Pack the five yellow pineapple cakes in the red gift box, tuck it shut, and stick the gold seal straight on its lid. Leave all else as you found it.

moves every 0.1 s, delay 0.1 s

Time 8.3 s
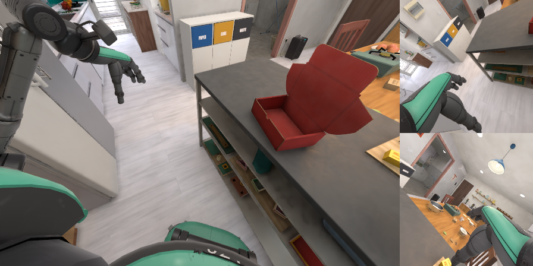C550 R657551314539576552546436561096t515488623i521606624m504606625r487607622l472604602e619552192 L443556346500600501475500403096t515512623i522395624m504394625r488401623l472398603e388562278 E515543

Lr501520456l504538454
Lr501504475l501510464
Ll500500488
Ll501500498
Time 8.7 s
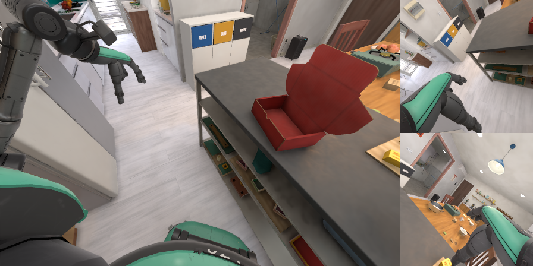C550 R657551314539576552546436561096t515488623i521606624m504606625r487607622l472604602e619552192 L443556346500600501475500403096t515512623i523394624m506394625r489459570l478462565e388562278 E515543

Lr500500498l501500498
Ri501500500r500487501l500497502 Lr500500499l500499497
Ri502500500m501500500r500460494l502476507
Ri502500500m502500500r502439468l506444494 Ll500499499
Rm502500500r503449451l507439465
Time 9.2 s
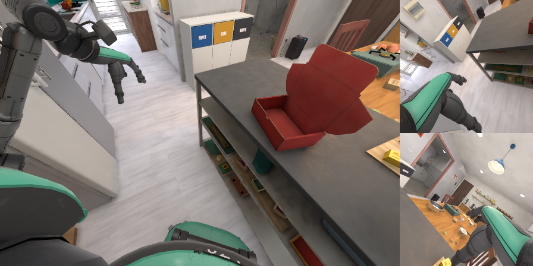C550 R657551314539576552546436561096t515488623i522606624m504606625r487599622l472602603e619552192 L443556346500600501475500403096t515512623i523394624m506394625r490460566l478462560e388562278 E515543

Rr502476453l504462454
Rr501495474l501490464
Rl500500488
Rl501500498
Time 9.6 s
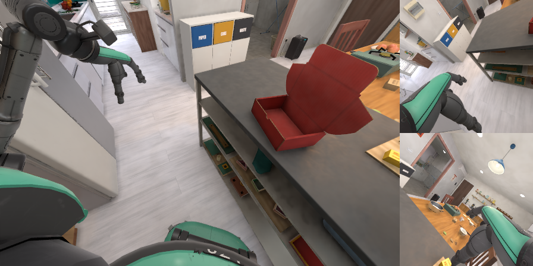C550 R657551314539576552546436561096t515488623i523606624m506606625r490540569l478538565e619552192 L443556346500600501475500403096t515512623i523394624m506394625r490460566l478461560e388562278 E515543

Rr500500499l501500498 E488495
Rl500501497 E462483
E427467
Rl500501499 E396453
